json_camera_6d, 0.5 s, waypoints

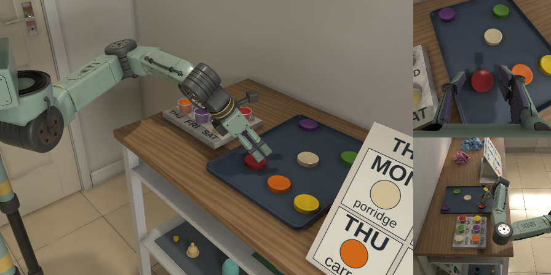R 128 19 1017, 57 58 59, 31 51 -80, 68. Base. Camera 629, 0 -84 -54
{"arm": {"position": [0.128, 0.019, 1.017], "rotation": [0.762, -0.638, -0.114, 0.308, 0.511, -0.803], "gripper": 0.068}, "base": [0.000, 0.000, 0.000]}

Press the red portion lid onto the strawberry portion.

{"arm": {"position": [0.128, 0.046, 1.035], "rotation": [0.762, -0.638, -0.115, 0.308, 0.511, -0.802], "gripper": 0.043}, "base": [0.000, 0.000, 0.000]}
